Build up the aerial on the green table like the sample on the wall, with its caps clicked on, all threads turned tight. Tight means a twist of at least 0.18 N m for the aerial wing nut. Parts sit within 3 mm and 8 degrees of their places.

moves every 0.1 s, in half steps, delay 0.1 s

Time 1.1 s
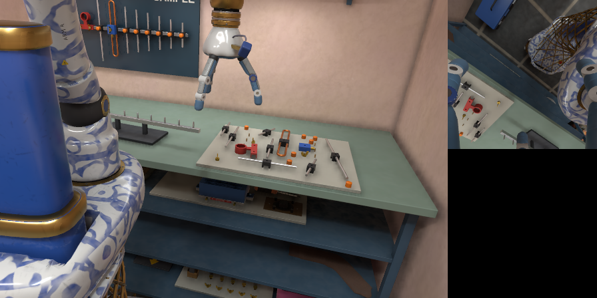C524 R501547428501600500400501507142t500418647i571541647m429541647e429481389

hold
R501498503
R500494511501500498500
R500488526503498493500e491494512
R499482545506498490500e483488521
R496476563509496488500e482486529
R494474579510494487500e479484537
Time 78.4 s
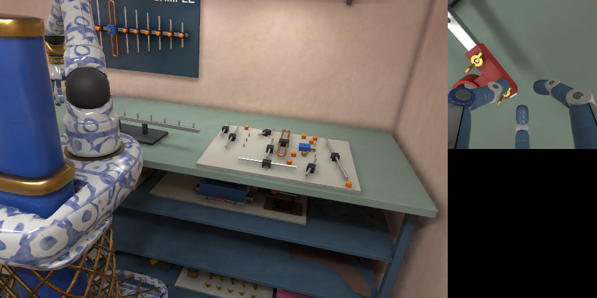C524 R340598568500600500400500497036t500472648i522512647m478512647e387498513

R493494508500522500500
R509486478501436503500t500507498
R529482477501396503500t500506498
R536484491501390503500t500501500e540482497
R520492508499390502500t500498501e529500509
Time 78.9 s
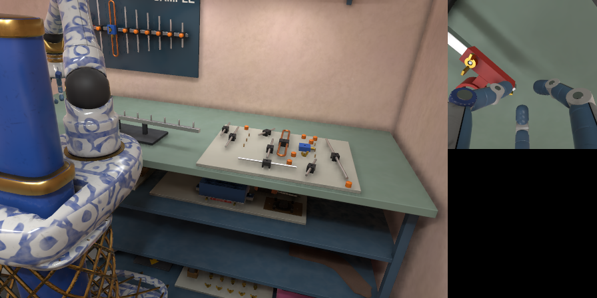C524 R339596568500600500400500504033t500477646i522512647m478512647e388497512

R503496519500398500500
R498500516500436500500
R500500506500478500500
R500500500500496500500
hold
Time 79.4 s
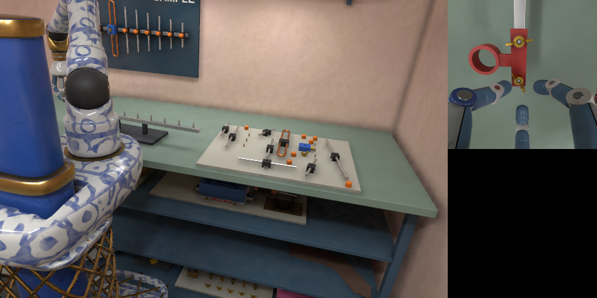C524 R343594570500600500428500431034t500476647i522512647m478512647e392498515

hold
R502498501500506500500t500503500i497499500m503499500
R502498501500510500500t500505500i496498500m505498500
R501500503500510500500t500505500i496498500m505497500
R503502503500510500500t500504500i496497500
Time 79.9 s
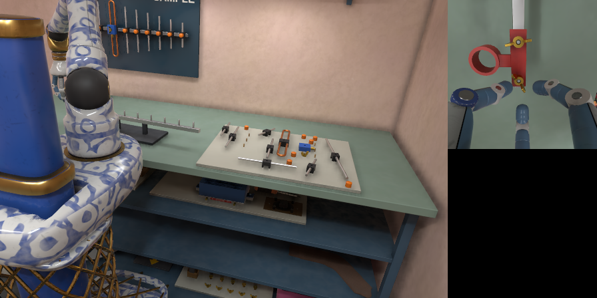C524 R343594571500600500426500433029t500478647i520512647m480512647e392498515

R503502503500508500500t500507497i491495496m508495496
R503500503500508500500t500501500i498499500m501499500
R501500503500508500500
R502500501500508500500
R502500501500506500500
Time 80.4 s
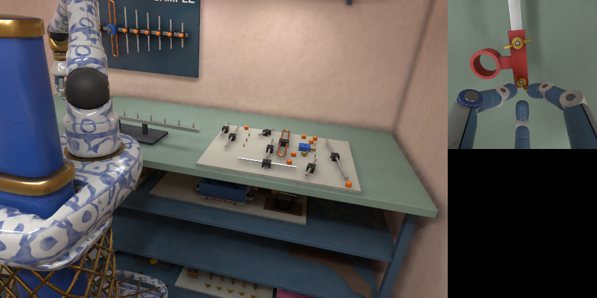C524 R344595572500600500421500439018t500483646i515508646m486508646e392499515

R503500503500504500500
R501506503
R502512501500502500500
R500512500500506500500
R502510501500516500500
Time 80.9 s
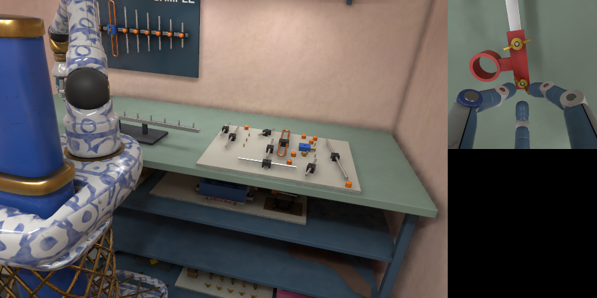C524 R344596572500600500418500442020t500482647i516509647m484509647e392499516

R503506503501546498500
R505502504501576498500
R505500504501594498500
R507500505501602498500i499500500
R507498503500606500500
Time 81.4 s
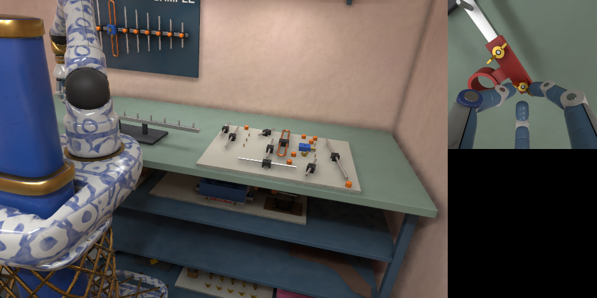C524 R345598573500600500400500491021t500482647i517509647m484509647e388499515

R508498501500606500500
R508500501501604498500i498500499
R507500499501602498500i497500499
R507500499501584498500
R505500498500566500500i496501499
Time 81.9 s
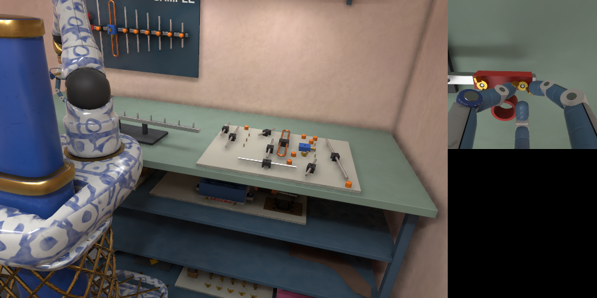C524 R347598573500600500431500572021t500482647i518508647m484509647e384498511

R503498497500556500500
R503498497500552500500i494502499
R501500496498552499500
R501500498499554497500i492502498
R501500498501554498500i491503497
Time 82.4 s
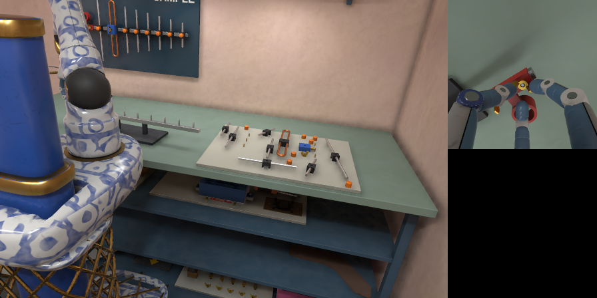C524 R348597572500600500489500599022t500483646i520508648m484509647e381497509

R499500497502550501500i490503497
R499500497500538500500i488503497
R498500499500526500500
R500500500500498500500t500498501i486503497
Ri485503496
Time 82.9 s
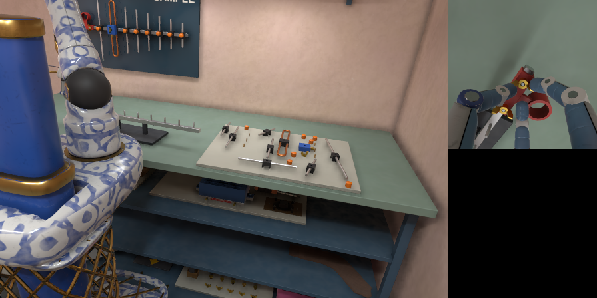C524 R349597571500600500527500596022t500483646i522507648m484509647e379497507

R499500502t500497501i484503495
R500500500500502500500i484504495
Rt500497501i483504495
Rt500496501i483505495m499501500
R499500504500478500500t500494501i484506494m498501500
R495502507500446500500t500493501i483506494
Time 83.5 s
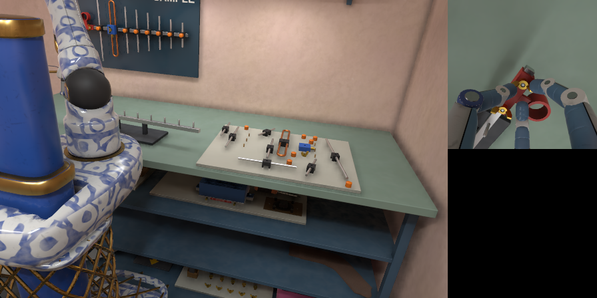C524 R349597571500600500519500598022t500483646i520508648m484509647e379497507

R497502507500452500500
R500500504500480500500t500494501
Rt500496501
Rt500497501i491503496
R501498498t500501500i500494500m503499499
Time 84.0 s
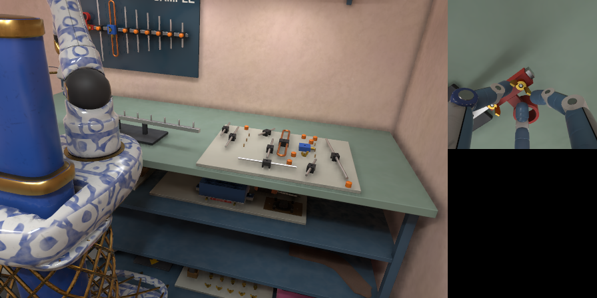C524 R348598573500600500493500600025t500476647i506516643m483510647e381498509

Rt500508497i502490500m509495496
Rt500503499i511497504m499501500
R499498497t500502500i512498504m497502501
Ri513498504m495503502
R497500497i511496503
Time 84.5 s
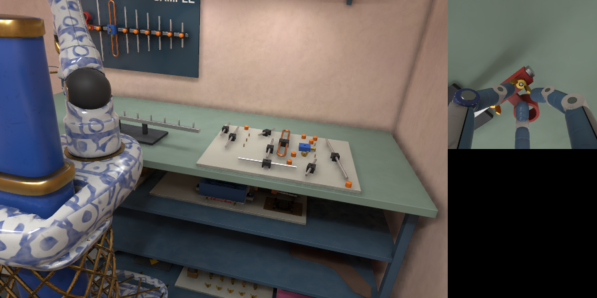C524 R348597573500600500493500600023t500480646i513515646m484509646e381498509

Ri507496501
Ri500498499
R500494500t500495500i501501499m496502500
R500478500t500488500i505505499m492505500
R510462497500502500500t500481500i511508500m487507500
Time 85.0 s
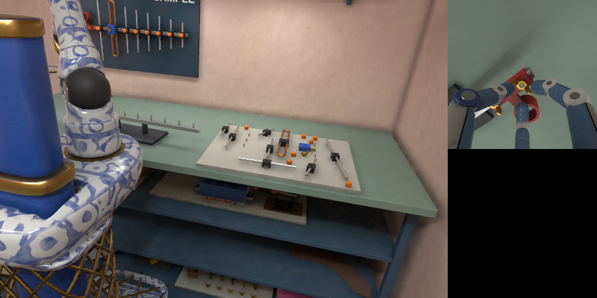C524 R348596572500600500493500600029t500478646i520510647m481511646e381497508

R533452492500508500500t500484500i512508500m487507500
R566454485500516500500t500492500i508505500m491505500
R603472474500524500500t500499500
R630490466500530500500
R642498462498534499500
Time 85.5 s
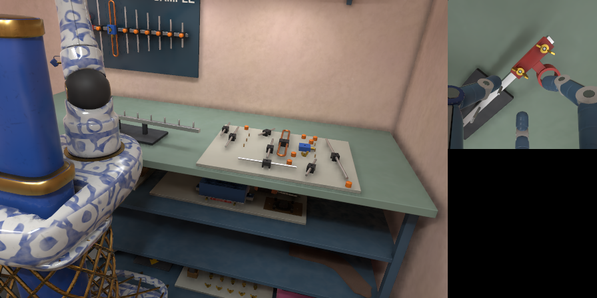C524 R366587568500600501507499600060t500461647i532519647m467519647e389488501

R647500462498534499500
R648500462498534499500
R648498462499536497500
R648498464499536497500
R648500464498534499500
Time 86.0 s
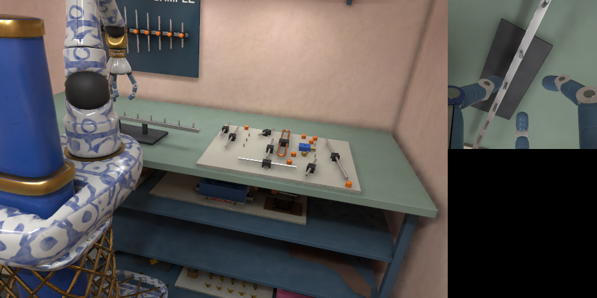C524 R406587558499600501540500592060t500462647i533519647m467519647e404479491

R648500464498534499500
R648500462499536497500
R647500462499536497500
R648500462499536497500
R650500465499536497500e533512524
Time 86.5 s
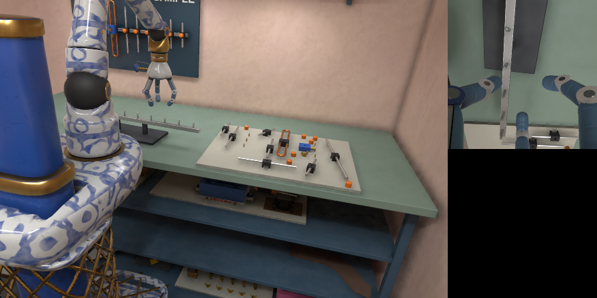C524 R446587547499600501567500574060t500462647i533519647m467519647e416478488

R650500465499534497500e537518532
R650500465499534497500
R645502465499534497500
R641502464501534498500
R638508467501532498500
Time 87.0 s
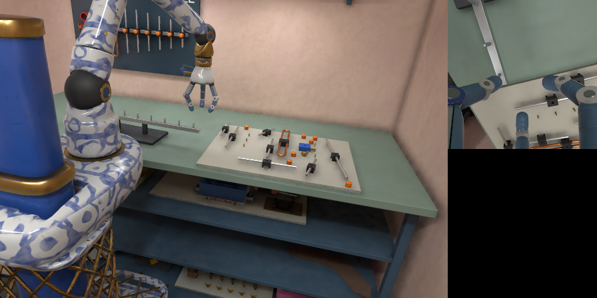C524 R483587538499600500586501551060t500462647i533519647m467519647e428483496

R640520467501534498500
R643534466499534497500
R641542466499534497500
R641546466501534498500
R636548466501534496500
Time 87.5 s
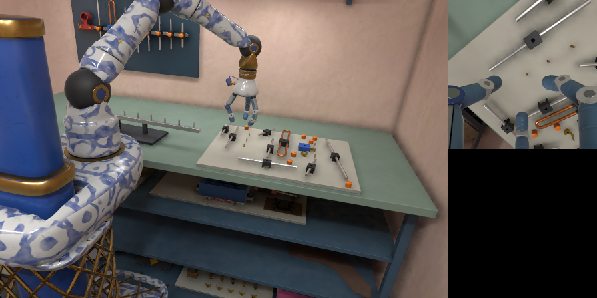C524 R521593528499600499598501521060t500462647i533519647m467519647e452498505

R625546468501532496500
R604538477501526496500
R580530482501520496500
R554522489501512498500
R529512497503506499500
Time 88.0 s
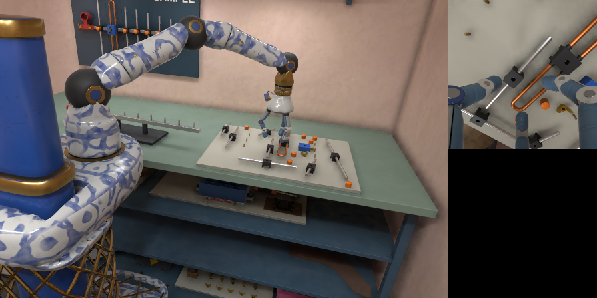C524 R553604519499600499600501493060t500462647i533519647m467519647e475521502

R513506501
hold
hold
hold
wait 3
R502500501
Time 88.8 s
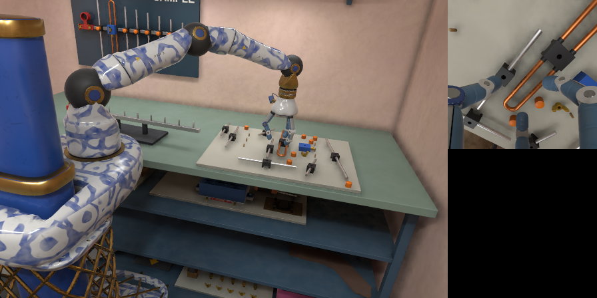C524 R556605519500600500600500491060t500462647i533519647m467519647e479526501

hold
R500500500
hold
hold
B500497500
B500489500
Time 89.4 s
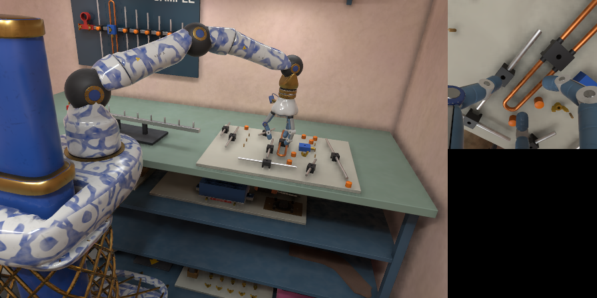C524 R556605520500600500600500491060t500462647i533519647m467519647e479526501

B500479500
B500471500
B500464500
B500458500
B500453500
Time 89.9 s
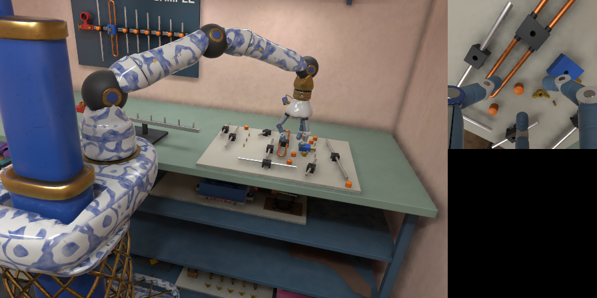C524 R570605516500600500600500491060t500462647i533519647m467519647e491526498

B499451500
B499452500
B500455500
B500460500
B500465500
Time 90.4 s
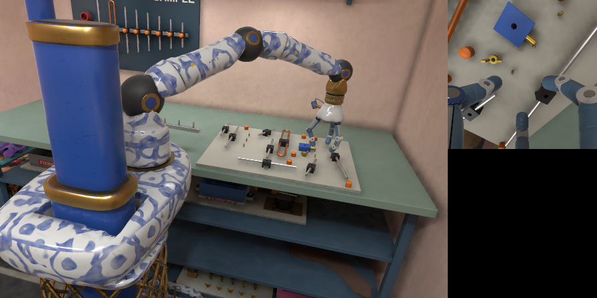C524 R595605510500600500600500491060t500462647i533519647m467519647e516526491

B500474500
B500483500
hold
hold
hold
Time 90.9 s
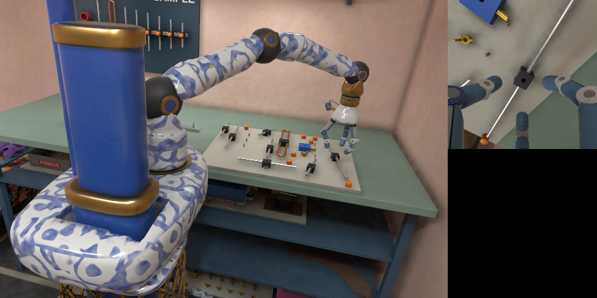C524 R604605507500600500600500491060t500462647i533519647m467519647e528526488

hold
hold
hold
R499510504t500503500i497499500m502499500
R499522508500498500500t500505500i495497500m504498500
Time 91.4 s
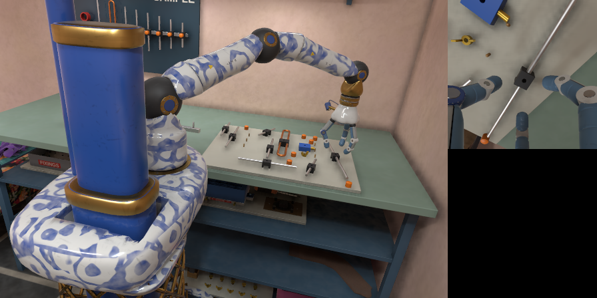C524 R604605507500600500600500491060t500462647i533519647m467519647e527526488

R499530508t500505500m504498500
R498534506t500505500i495497500m504498500
R499530502t500505500i495497500m504498500
R500522500t500505500i495497500m504498500
R500510500t500505500i495497500m504498500
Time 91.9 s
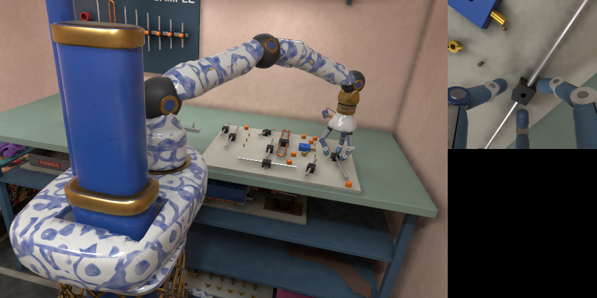C524 R604614509500600500600500492045t500470646i525515647m473516647e528530489

Rt500505500i495497500m504498500
Rt500505500i495497500m504497500
Rt500505500i495497500m504497500
Rt500505500i495497500m504497500
Rt500505500i499500499m501500500
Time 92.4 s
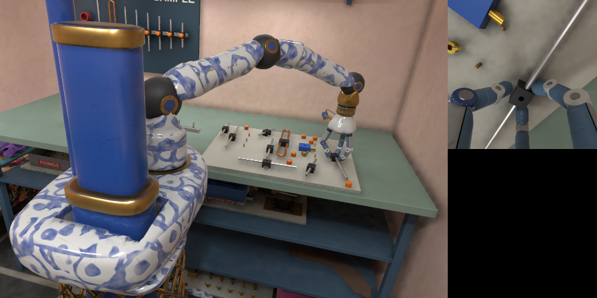C524 R604614509500600500600500492031t500478646i519511647m477512647e528530489

Rt500505500m500501500
Rt500501500i496498499m503499499
Rt500504498i489494496m510495496
Rt500508496i484490493m516491493
Rt500512494i481490490m519490491
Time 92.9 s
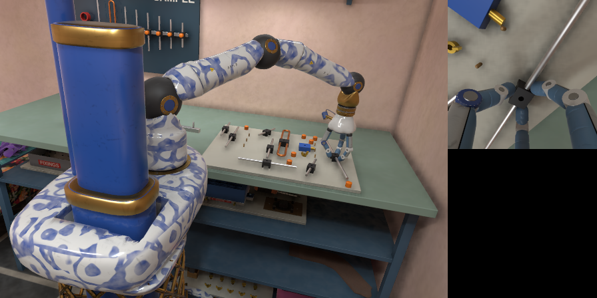C524 R604614509500600500600500492027t500481646i518510647m478512647e528530489

hold
Rm517491492
hold
R500496500
R500482500
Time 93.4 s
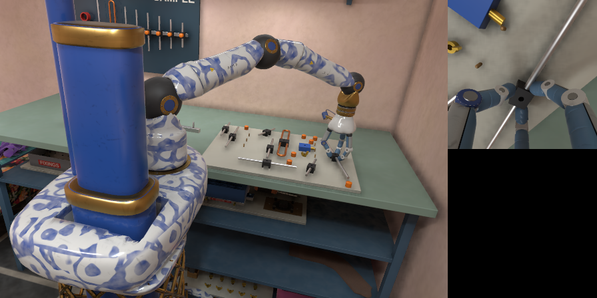C524 R604614509500600500600500492025t500482646i518509647m479511646e528530489

R497462501
R488430504500496500500
R474404507500490500500
R438402516500476500500
R402414524498464499500
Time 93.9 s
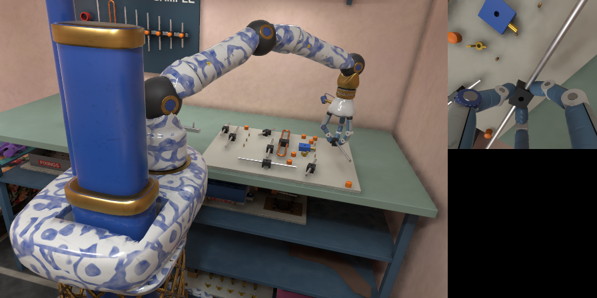C524 R600597510500600501600500498025t500482646i518509647m479511646e524521489

R373440531497456501500
R359466534499450502500
R355484535499448502500
R350494535499446504500
R352498536497446503500i481492491m518492492
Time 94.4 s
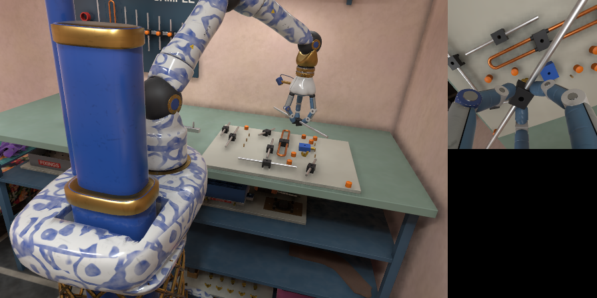C524 R564586518501600501591498541025t500482646i518509647m479511646e498494488

R353500534497446501500e419456476
R353500534499448502500
R352500536499448504500
R352498536499446504500
R353500534499446502500
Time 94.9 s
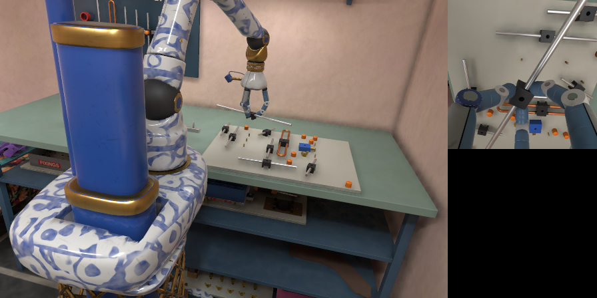C524 R528586527501600500564499577025t500482646i518509647m479511646e477482480

R353500534499448502500
R355500535499448502500
R355500535499446502500
R356500533499446502500
R355500535499448502500
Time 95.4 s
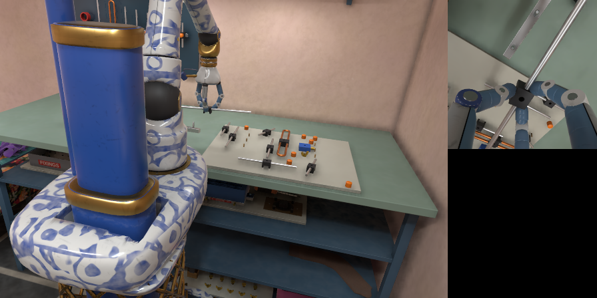C524 R484587538501600500514500599025t500482646i518509647m479511646e465478474

R357500536499448504500
R357500536499448504500
R354500537501448503500i481493491m518492492
R355500535501448503500
R357500536501448503500
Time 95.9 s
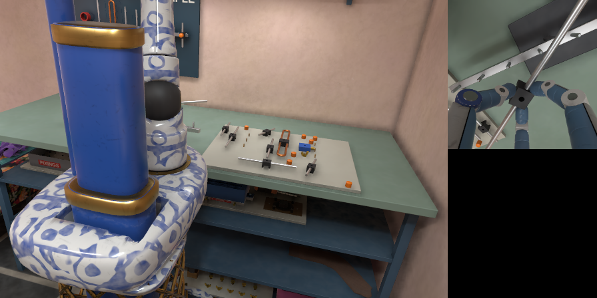C524 R444586548501600500465501594025t500482646i518510647m479511646e455480479

R356502537501448503500
R354502537501446503500e443538546
R354502537501446503500
R357502536501448503500
R364502534501452503500
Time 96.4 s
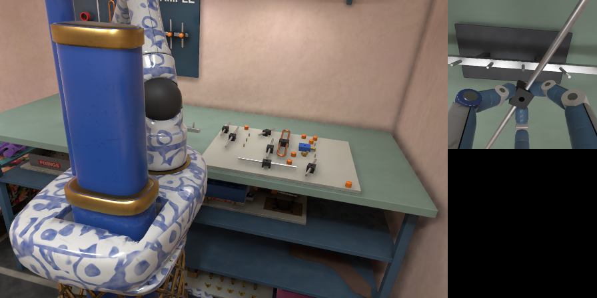C524 R404586557501600500424501565025t500483646i517510647m479511646e441489491

R375502532501456503500
R402502525501464503500
R428502519501472503500m519493491
R445500515501480503500
R456500513501484503500
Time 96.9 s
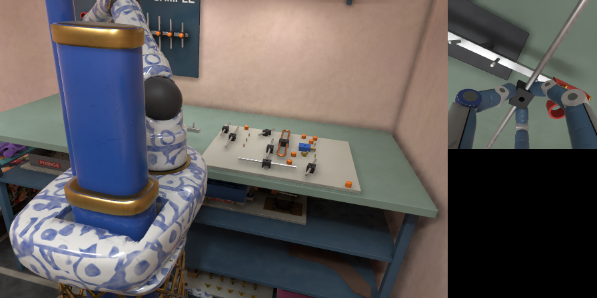C524 R378587563501600500407501537025t500483646i517510647m479511646e427505502

R476500507
hold
R502500501500500500500
hold
hold
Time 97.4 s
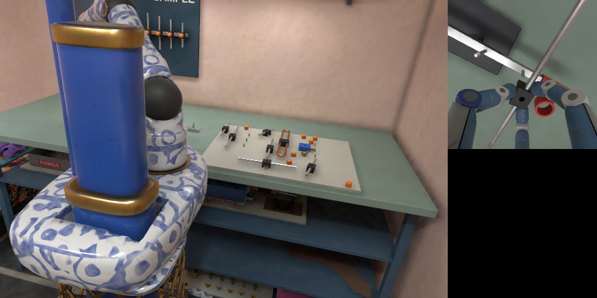C524 R372587565500600500405500530025t500483645i518510647m479512646e423510504

hold
R501502496
R500506494
R500508494501502503500i480493490
R500508496
R502510494499502502500
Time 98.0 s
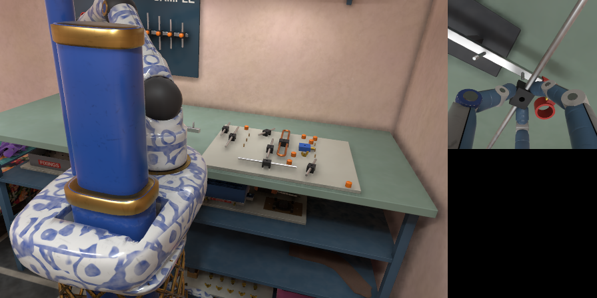C524 R372588564499600500405499531025t500483645i518510647m479512646e424509504

R500510494
R500510494
R500508494499502502500
R500508494
R502508494
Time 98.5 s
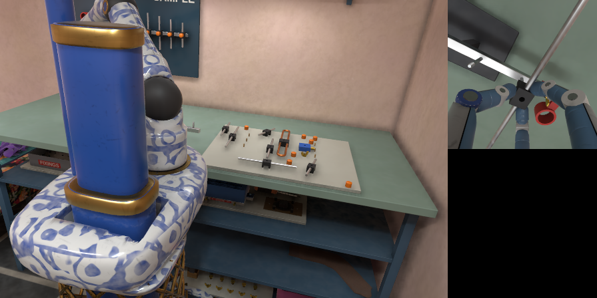C524 R372591563498600500405498532025t500483645i518510647m479512646e424508503

R501508496
R500510500
R500512500
R500512500
R501510498
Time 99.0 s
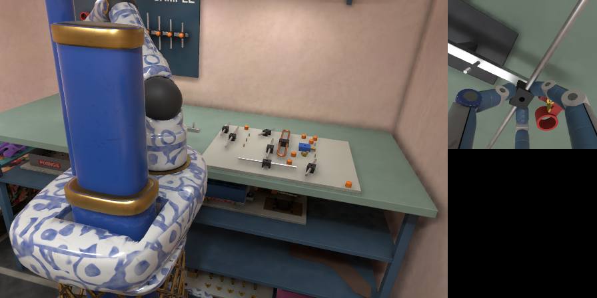C524 R372594562498600499405498532025t500483645i518510647m479512646e424508504

R500510500t500509496i480494490
R500510500
R500510500
R500510500
R500510500
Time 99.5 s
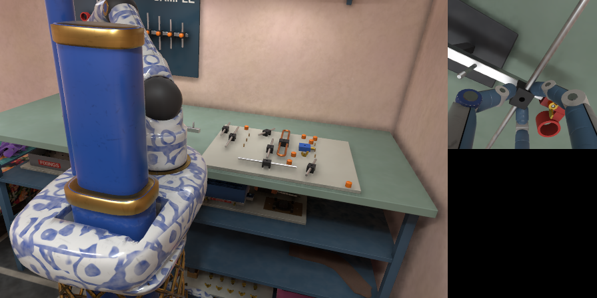C524 R372597562498600499405498532025t500483645i517510647m479512646e424509504

R500510500
R503510499
R503510499
R500510500
R500510500
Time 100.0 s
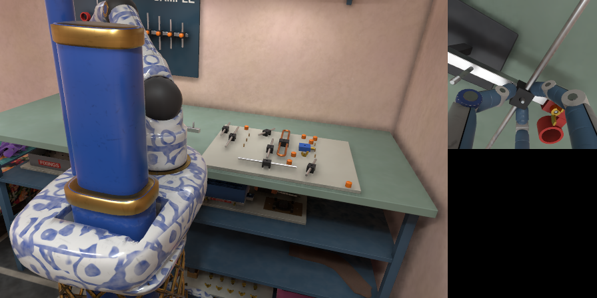C524 R372600562498600499405498532025t500483645i517510647m479512646e424510505

R500506500
hold
hold
R500500500
hold
hold
